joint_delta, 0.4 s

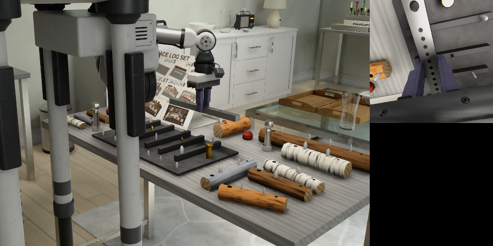R joints -81 105 87 122 76 84 46, 624 125 157, 0 0 -100, -100 -4 0, 21. Torso joints 594. Base. Camera -425 -903 565, 65 69 -30, 73 -68 2

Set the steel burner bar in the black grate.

R371476510486524511656479 B500500500
